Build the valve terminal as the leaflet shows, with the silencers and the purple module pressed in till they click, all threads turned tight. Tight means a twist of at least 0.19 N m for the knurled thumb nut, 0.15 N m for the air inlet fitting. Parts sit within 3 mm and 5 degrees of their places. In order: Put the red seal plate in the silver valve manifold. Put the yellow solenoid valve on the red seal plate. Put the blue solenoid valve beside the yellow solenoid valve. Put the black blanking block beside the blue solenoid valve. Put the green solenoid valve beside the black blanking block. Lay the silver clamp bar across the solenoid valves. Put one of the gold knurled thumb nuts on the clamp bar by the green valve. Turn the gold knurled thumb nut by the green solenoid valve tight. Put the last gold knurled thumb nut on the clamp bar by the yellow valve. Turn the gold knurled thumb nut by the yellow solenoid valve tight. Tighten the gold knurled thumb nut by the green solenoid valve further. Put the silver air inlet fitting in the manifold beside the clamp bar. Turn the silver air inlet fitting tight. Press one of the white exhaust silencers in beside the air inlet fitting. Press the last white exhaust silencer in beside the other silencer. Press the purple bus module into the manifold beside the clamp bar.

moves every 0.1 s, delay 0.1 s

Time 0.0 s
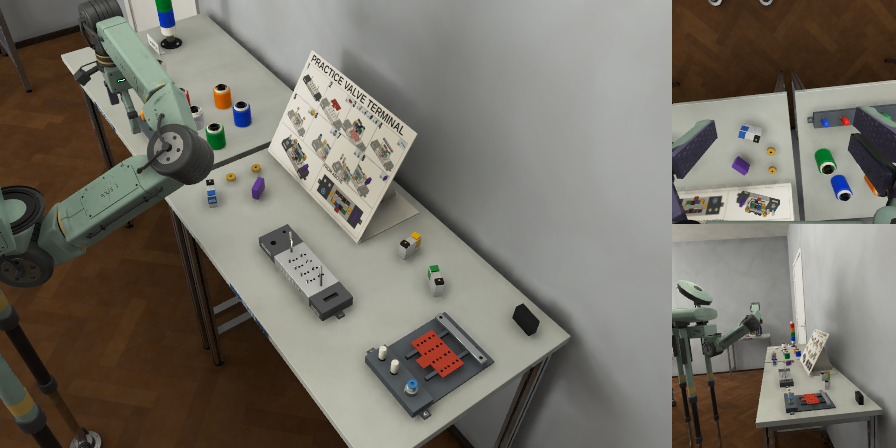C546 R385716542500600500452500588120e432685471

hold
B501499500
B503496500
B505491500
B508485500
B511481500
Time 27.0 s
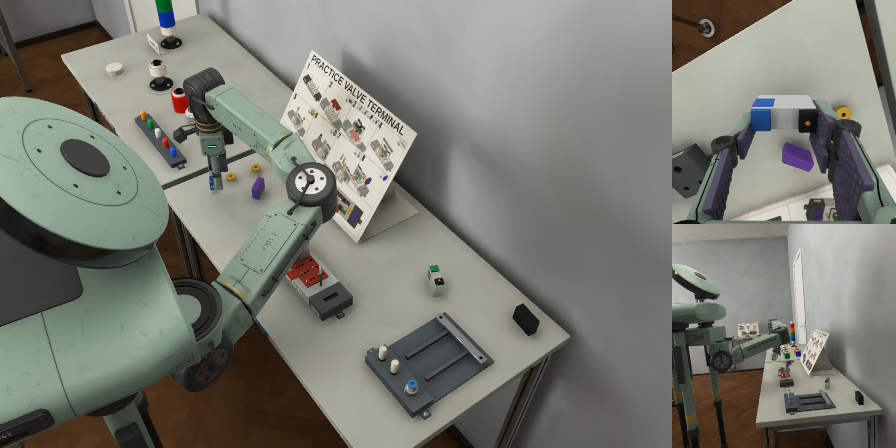C546 R434750533499600501488499599053e492706467

R541475458499523500500
R544481455499527500500
R545487453499529500500
R544491454498530500500
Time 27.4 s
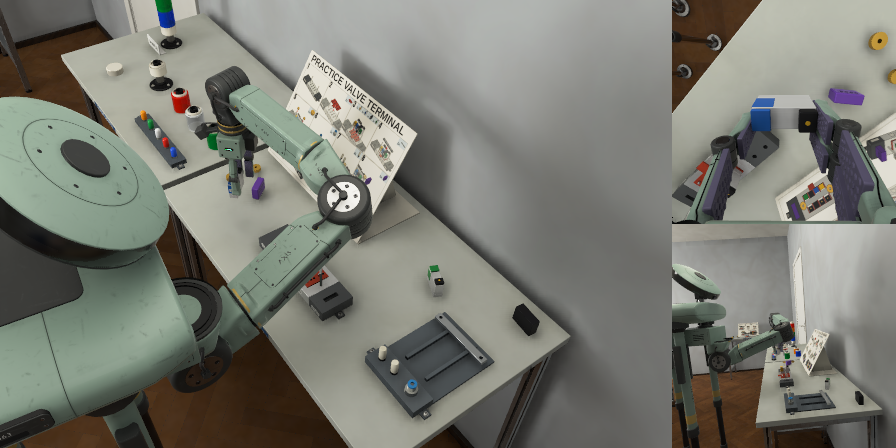C546 R451740515500600501522499598053e508698451

R544494454498531500500e531496446
R545496453499531500500
R545498453499529500500
R546500453499527500500
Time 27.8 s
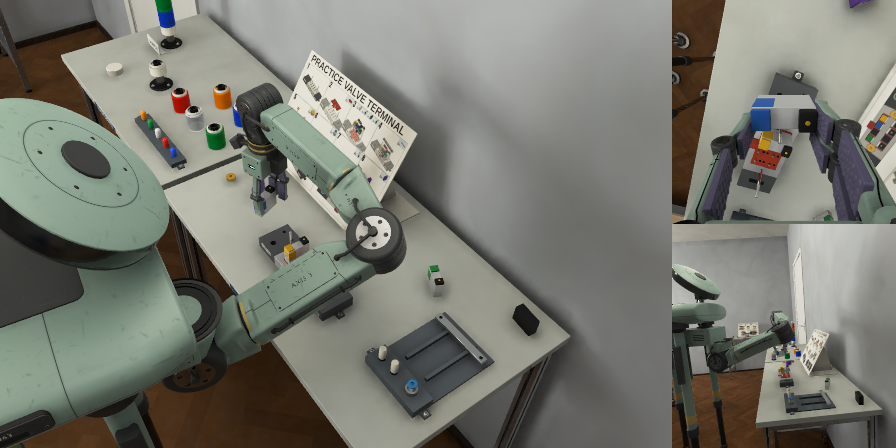C546 R469738496500600501561499579053e521696428

R544507455499522501500
R541516458499518501500
R525531474499510500500
R509542490
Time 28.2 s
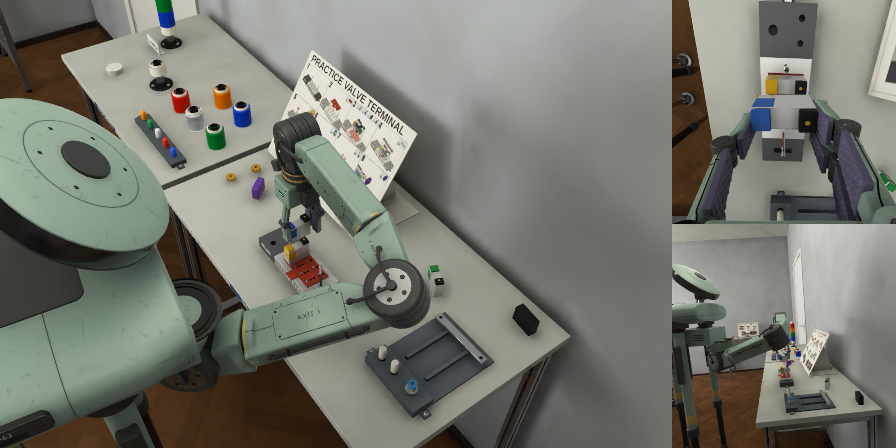C546 R486742478499600501581500558053e528698402

R501541499
R500530500
R500514500
hold
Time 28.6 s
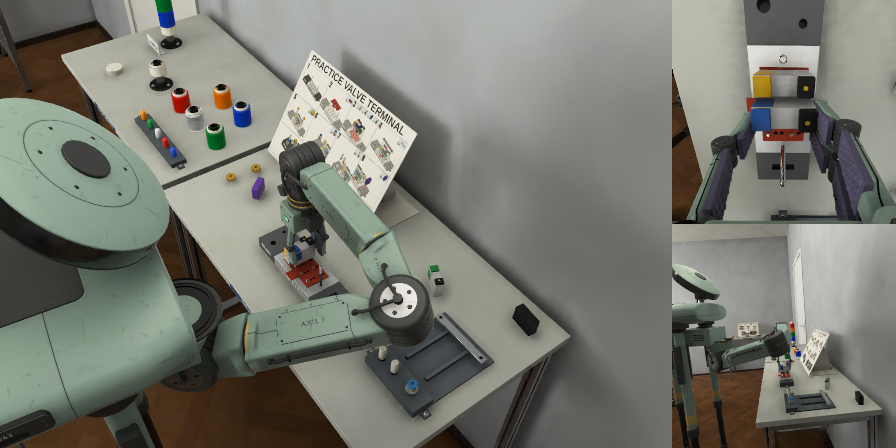C546 R487757477500600500582500558053e530705398

R500500500
hold
R500500500500501500500
R500501500
R500503500
R500504500
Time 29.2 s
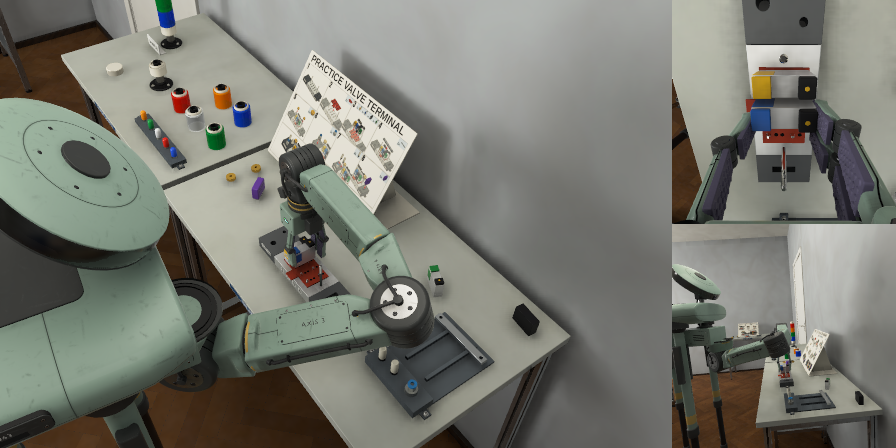C546 R487757477500600500582500557053e530705398

R500504500
R499504500
R499505500
R500505500
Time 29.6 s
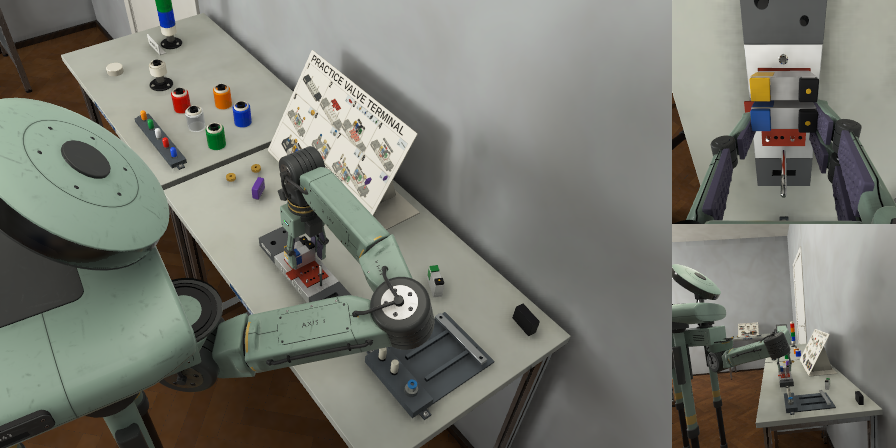C546 R487759477500600500582500557053e530706398

R500504500
R500502500
hold
hold
R500501500500500500515
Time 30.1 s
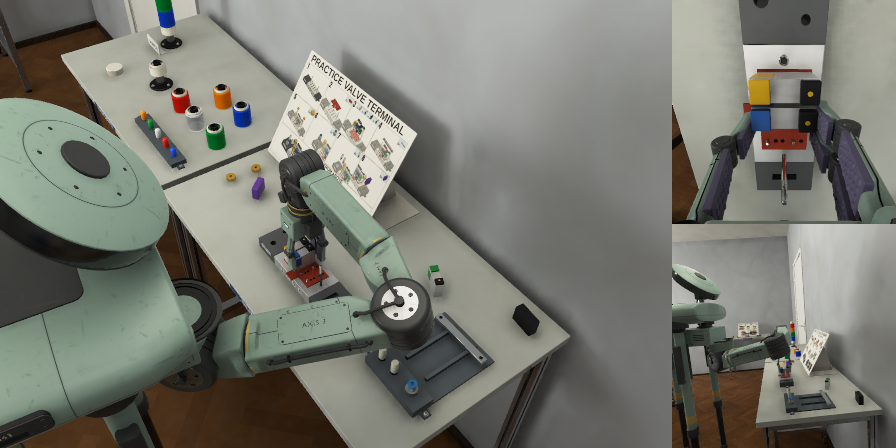C546 R487761477500600500582500557053e531707398

hold
hold
hold
hold
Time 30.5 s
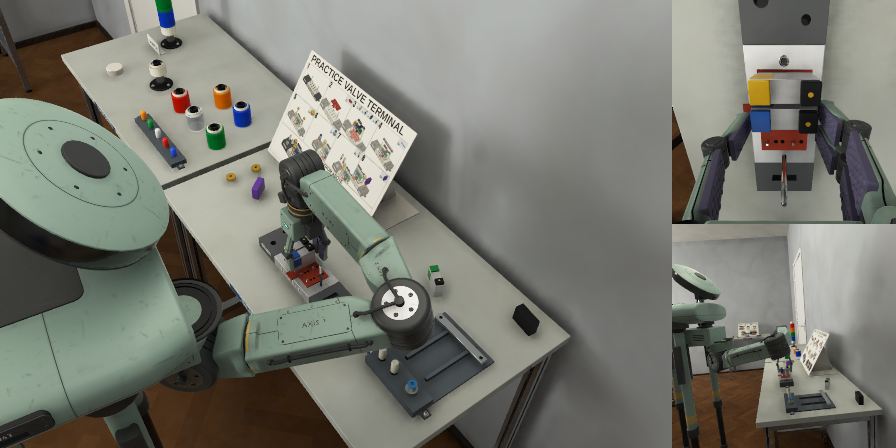C546 R487761477500600500582500557068e531707398

hold
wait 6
R501485500
R506472501500499500503
R528475506500494500500
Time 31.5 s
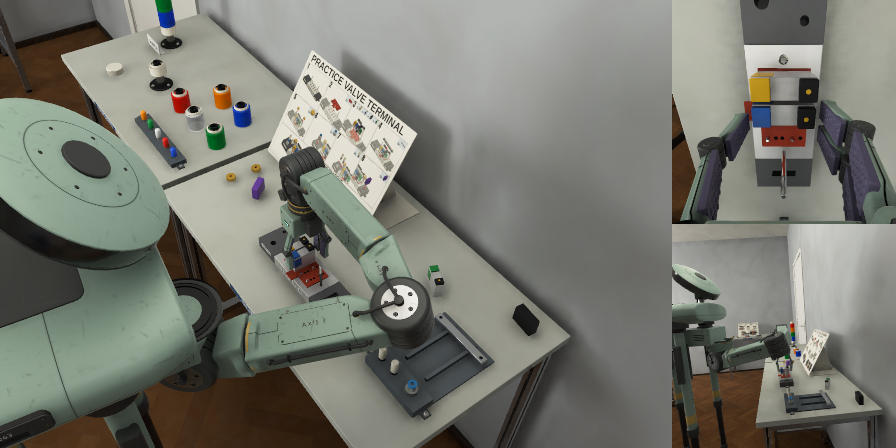C546 R487757477500600500582500557069e530706398

R552490511500488500500
R565499511500484501500e502506487
R568501507500481500500e500500488
R568500503500478499500e501503489
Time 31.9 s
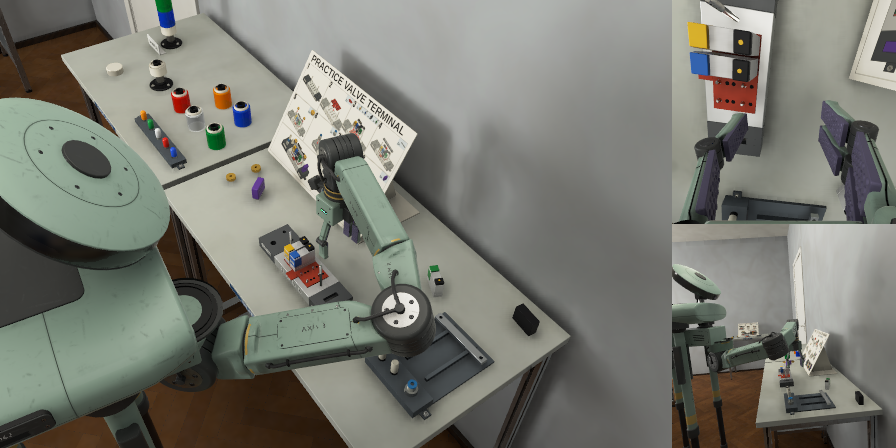C546 R508752481499600500571501571072e530706395

R570501500500475499500e502509493
R569501496500474499500e501505493
R567501491500474499500e498494491
R567500486501473499500e499495492
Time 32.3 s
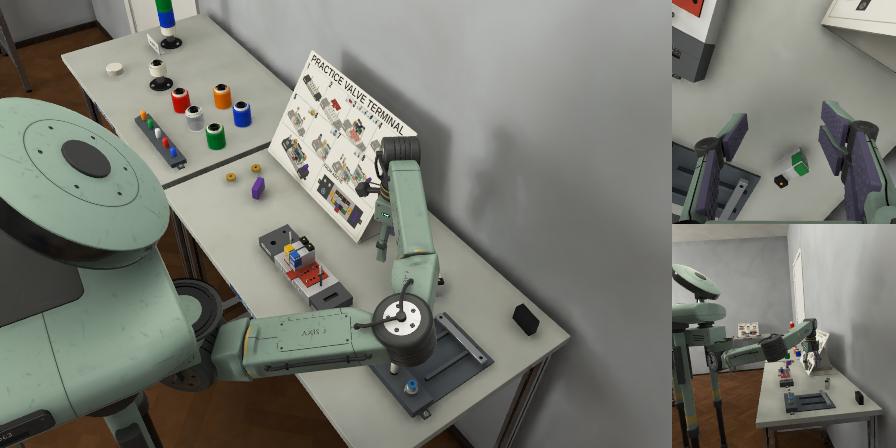C546 R536753480499600499542501591072e531708392

R567500483501472499500
R564501478500472499500
R563501474500473499500
R560501469500474499500
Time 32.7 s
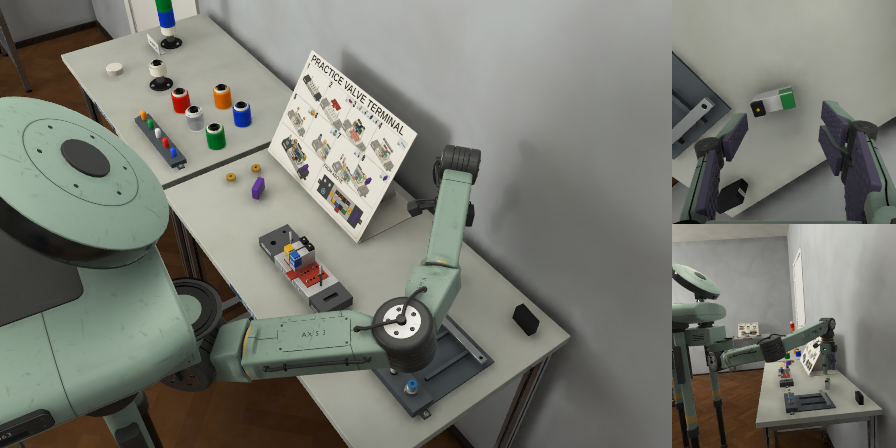C546 R563752472499600500504500600072e531708389

R560501465500475499500
R556501462500477499500
R555502459500479498500
R548507460500483498500
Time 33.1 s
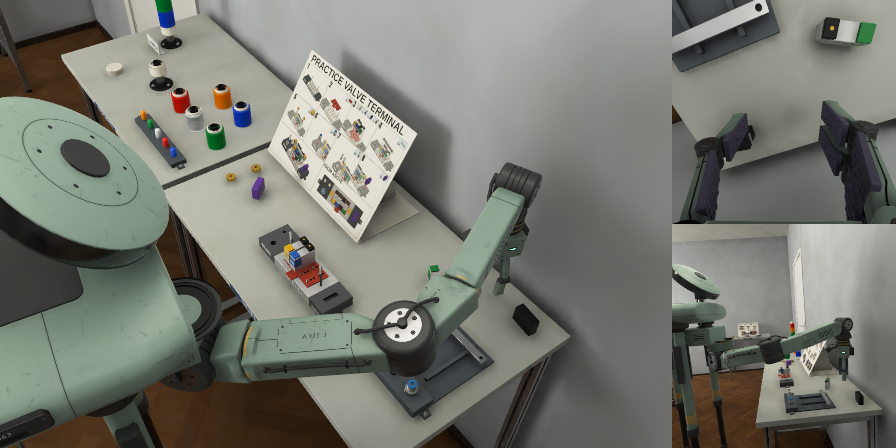C546 R587753457498600500470500595072e531710389

R539512465500488499500
R526518476500492499500
R514521488
R505515496
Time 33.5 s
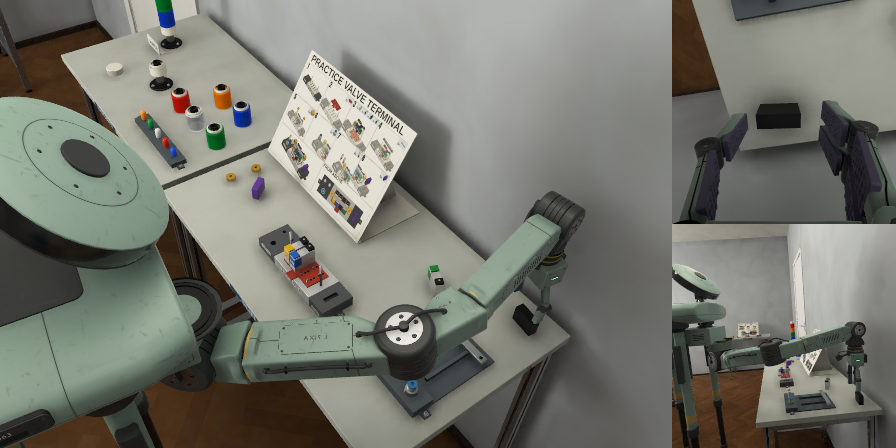C546 R601758444499600501455499589072e532712388

R501506499
hold
hold
R500506500500498500500
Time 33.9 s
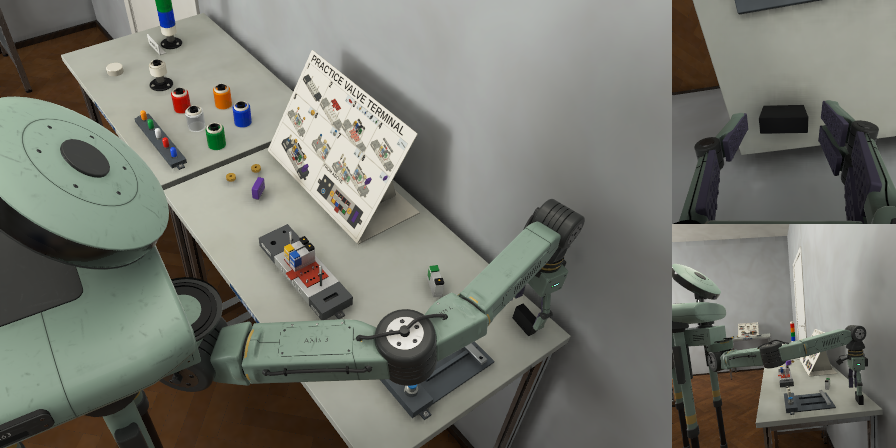C546 R601761443500600500455500589072e532714387

R500512500
R500516500500498500500
R500516500500499500489
R501512500
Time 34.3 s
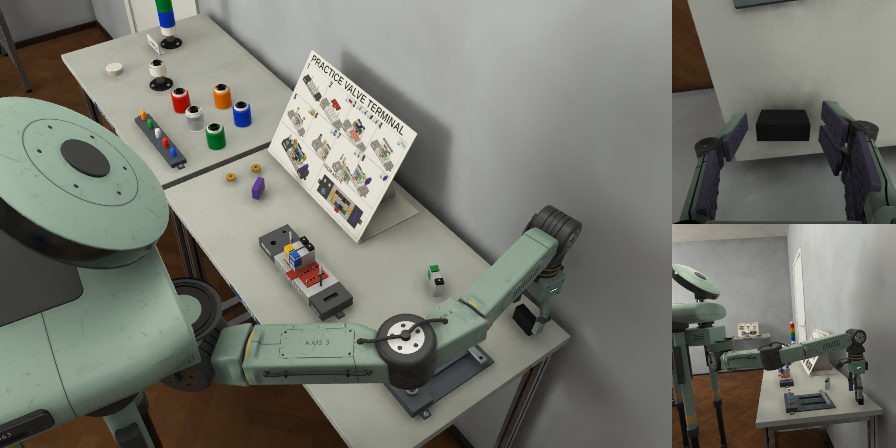C546 R601766443500600500453500588071e532716387

R501507500
R500504500
hold
hold
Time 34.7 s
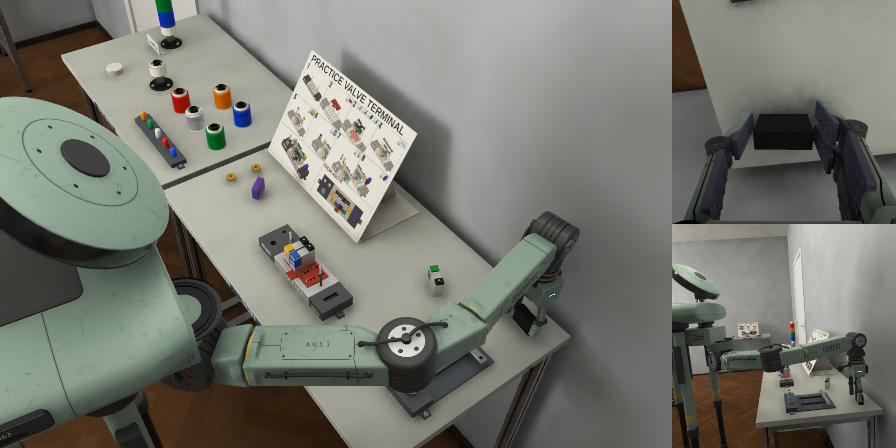C546 R601769443500600500453500588061e532718386

R500500500500500500482
hold
hold
hold
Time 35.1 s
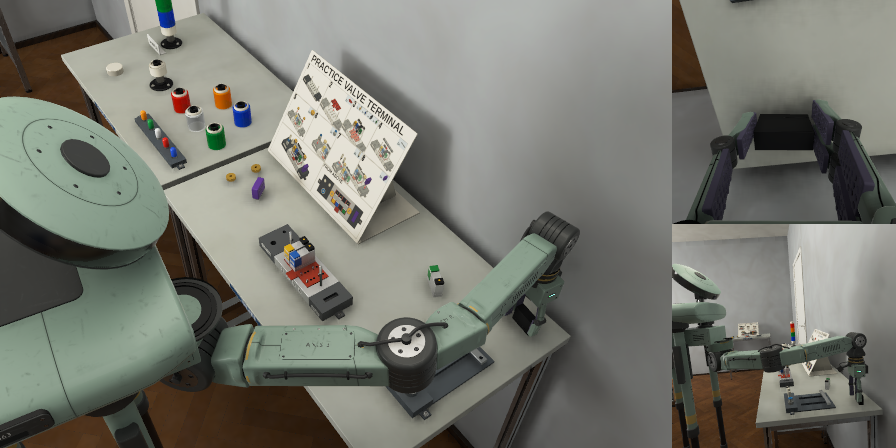C546 R601769443500600500453500588054e532718386

hold
hold
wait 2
R498485501500501500500
R494469503500504500500
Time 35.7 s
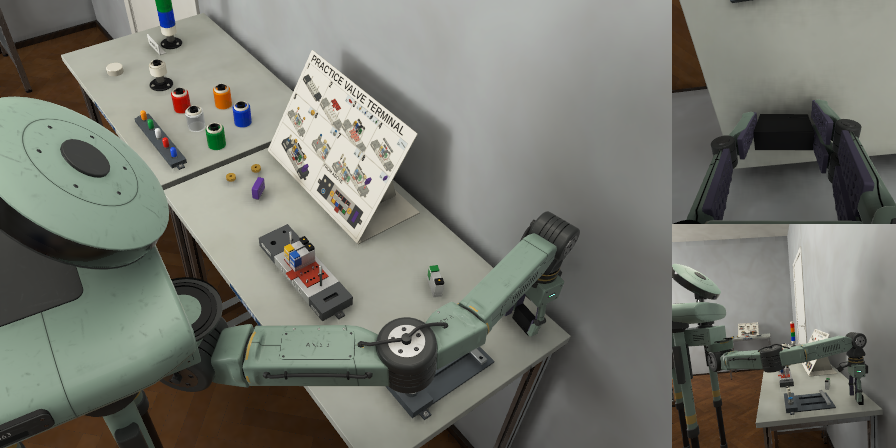C546 R601769443500600500453500588053e532718386

R483455509500513500500
R470455516500524500500
R461463521500536500500
R455472523500545501500
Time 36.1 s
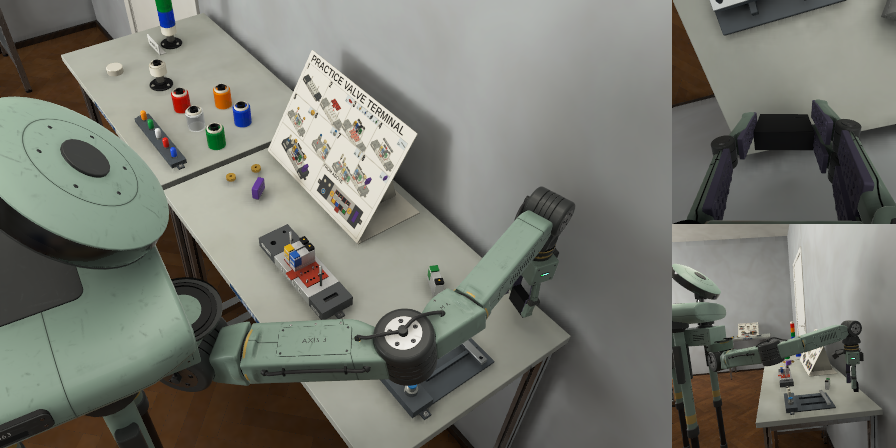C546 R595753447500600500470500595053e531710385

R455482522500550501500
R457488520500552501500
R458493519500554501500
R459495518501555501500
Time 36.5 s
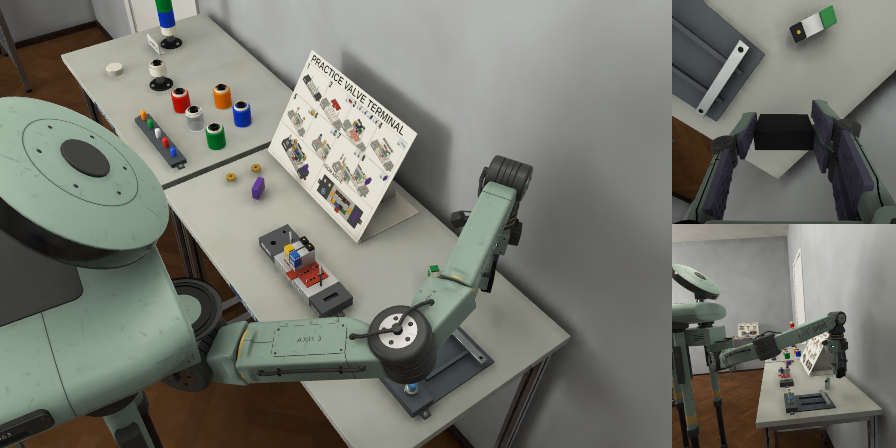C546 R577745456501600500536500593053e529704382

R462497516501554501500
R463498515500554501500
R462499515500555501500
R463499515500555501500
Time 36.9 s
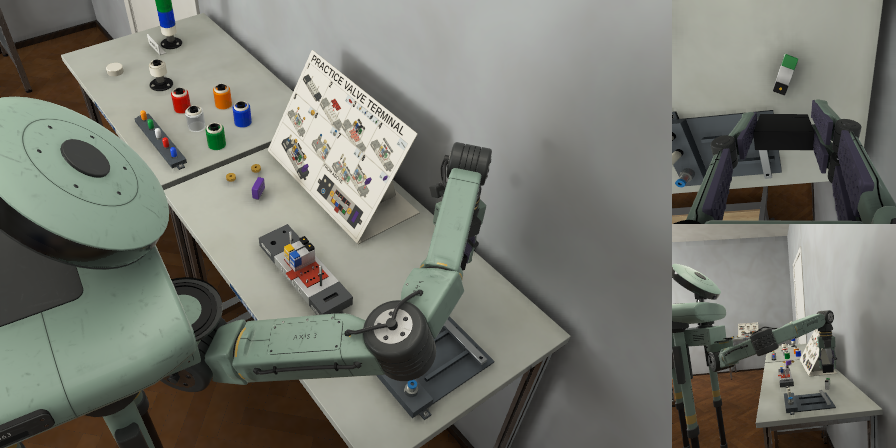C546 R561743463500600500592500540053e527699381

R462500513501556500500
R463500512501554500500
R463500511500554500500e493485502
R464499510500553501500e498495504
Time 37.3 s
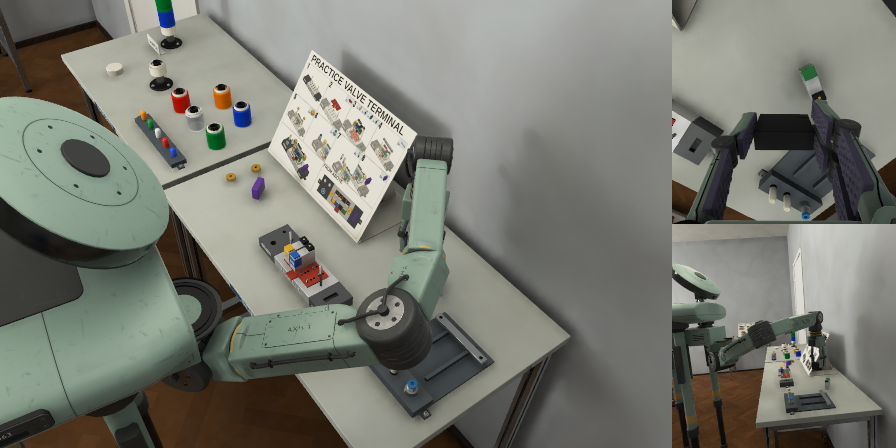C546 R545743469501600500593499462053e524691381

R463500509500552501500e500499504
R463500508500552501500e500498505
R461500508500552500500e501500506
R459499507500553500500e499497506
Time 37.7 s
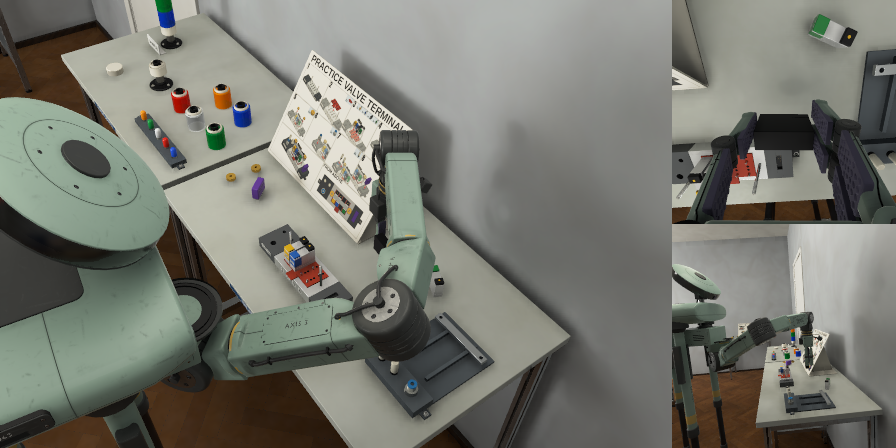C546 R530743473500600500543500410053e524689383

R457499505500552500500e500499506
R455499503500552501500e501501507
R452501500500551501500e506510509
R449504496500549501500e503504508
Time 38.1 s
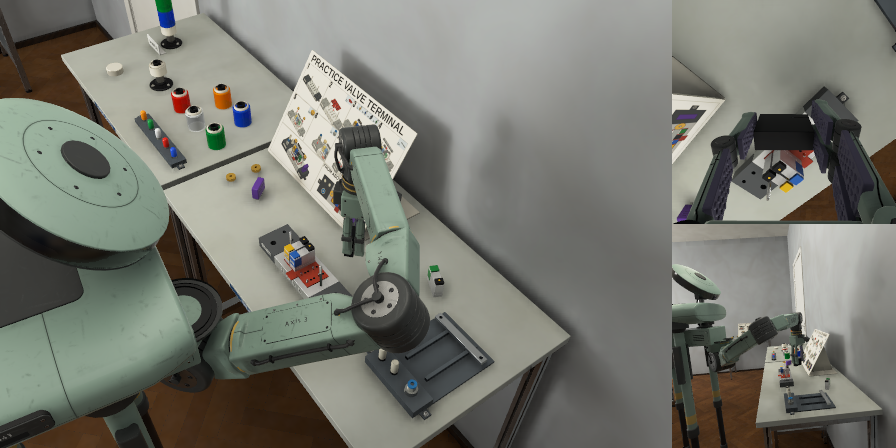C546 R512743475500600500470500405053e524689386

R453514493500541501500e498495505
R462526492500530500500e496491502
R477532494500517501500e500500502
R490530497500508501500
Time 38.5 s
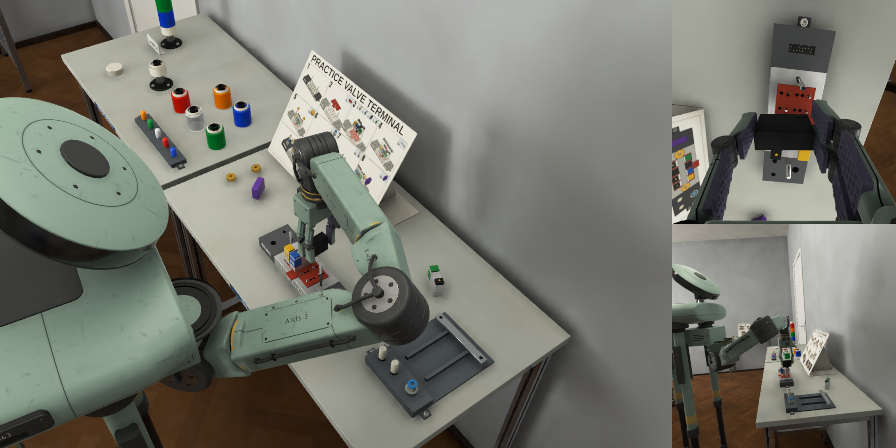C546 R493748473501600500422501437053e524688388

R498520499
R500509500
hold
hold
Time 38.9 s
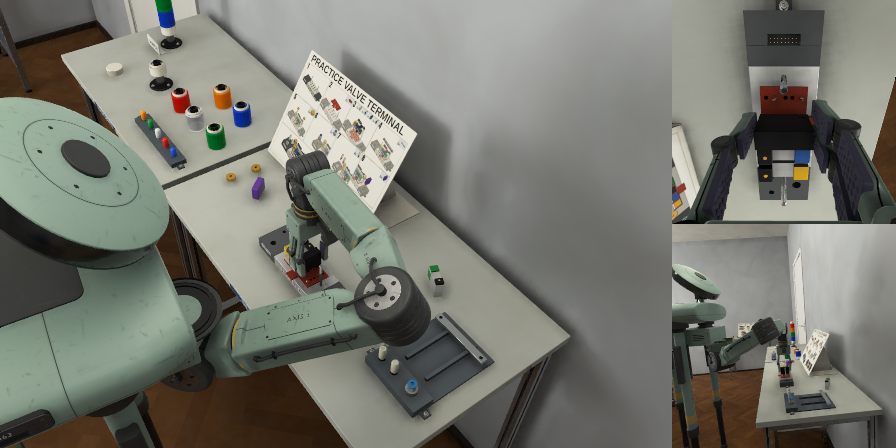C546 R490757472500600500418500443053e525689389

hold
R500500500
R500502500
R500504500
R500504500
R500504500
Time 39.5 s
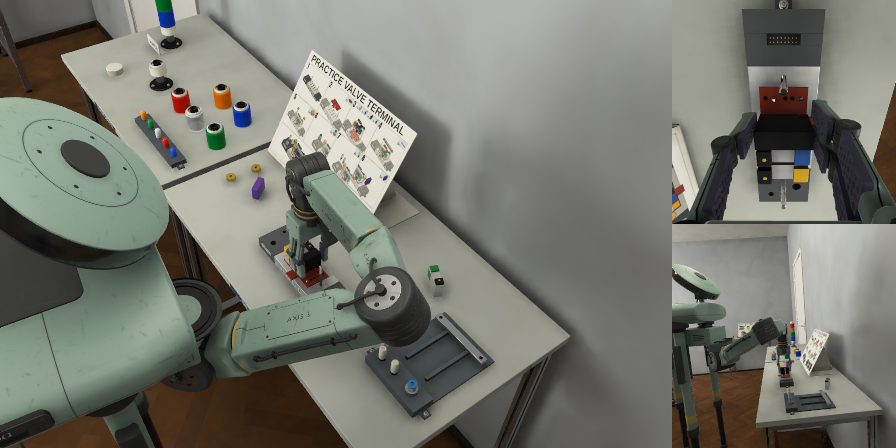C546 R490758472500600500418500443053e525690389

R500505500
R501505500
R500505500e499498500
R500503500
